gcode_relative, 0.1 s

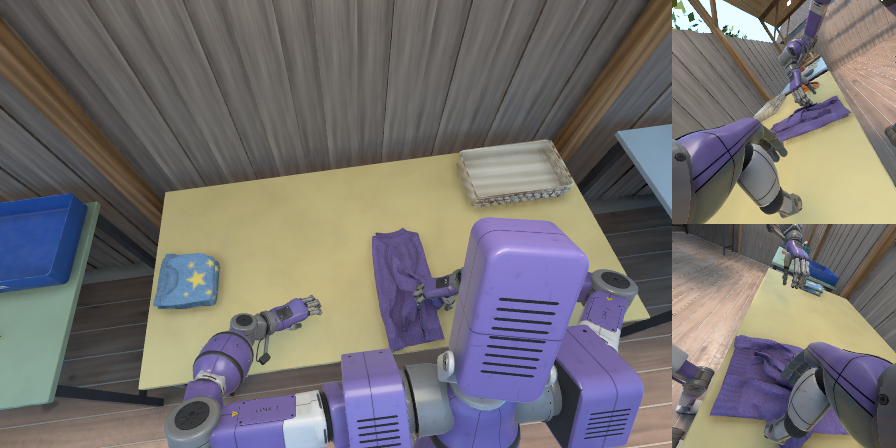R 327 -57 845, -19 -4 -98, 31 95 -10, 63, tips 15 8 124, 21 86 125, 4 86 125, -13 86 121. L 326 329 884, 12 -28 -95, -41 86 -31, 57, tips 15 -11 124, 21 -83 125, 4 -83 125, -12 -83 121. Base. Camera 37 216 1943, 49 0 -87, -11 -99 -6

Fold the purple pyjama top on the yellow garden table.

T1 G91 G1 X2.5 Y-4.1 Z2.2 A2.4 B-1.2 C2.9 S63.7
